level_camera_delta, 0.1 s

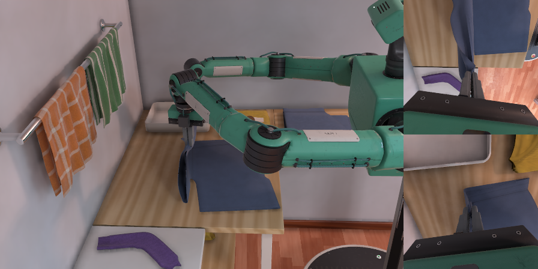R -86 881 1639, -9 100 -1, 100 9 0, 6. L -83 743 1203, -1 100 1, 97 1 -25, 3. Base. Camera 1807, -3 51 86, 100 6 0

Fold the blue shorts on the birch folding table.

R499499501500500500501 L498498499499500501497 B500500500
